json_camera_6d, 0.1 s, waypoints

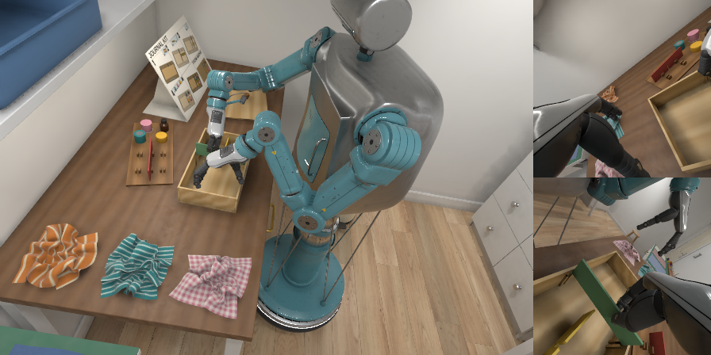R -179 -100 1142, -24 68 69, 0 71 -70, 0, tips 15 39 124, 20 54 125, 3 51 124. L -129 10 929, -13 70 70, 98 -2 20, 96, tips 15 12 123, 21 -106 124, 4 -106 125. Base. Camera 853, 14 -70 -70
{"right": {"position": [-0.179, -0.100, 1.142], "rotation": [0.971, 0.166, 0.169, 0.000, 0.715, -0.699], "gripper": 0.000, "thumb": [0.015, 0.039, 0.124], "index": [0.020, 0.054, 0.125], "middle": [0.003, 0.051, 0.124]}, "left": {"position": [-0.129, 0.010, 0.929], "rotation": [-0.149, -0.710, 0.688, 0.981, -0.016, 0.195], "gripper": 0.096, "thumb": [0.015, 0.012, 0.123], "index": [0.021, -0.106, 0.124], "middle": [0.004, -0.106, 0.125]}, "base": [0.000, 0.000, 0.000]}

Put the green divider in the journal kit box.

{"right": {"position": [-0.179, -0.097, 1.147], "rotation": [0.971, 0.167, 0.171, 0.000, 0.715, -0.700], "gripper": 0.000, "thumb": [0.015, 0.057, 0.118], "index": [0.020, 0.044, 0.121], "middle": [0.005, 0.042, 0.119]}, "left": {"position": [-0.128, 0.010, 0.929], "rotation": [-0.149, -0.711, 0.687, 0.979, -0.008, 0.205], "gripper": 0.096, "thumb": [0.015, 0.012, 0.123], "index": [0.021, -0.106, 0.124], "middle": [0.004, -0.106, 0.125]}, "base": [0.001, 0.000, 0.000]}
